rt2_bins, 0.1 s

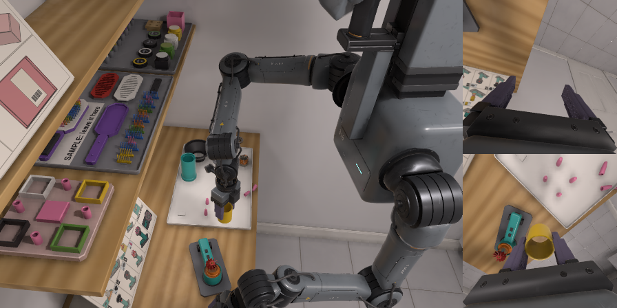R 400 -117 169, 0 -1 -100, -72 -70 1, 49. L 479 301 204, 48 6 -88, -2 100 6, 94. Base. Camera 515 698 1175, -11 -73 -67, -99 12 4

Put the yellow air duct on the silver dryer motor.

0 135 146 129 128 128 128 149 128 128 128 128 128 128 0 128 128 128
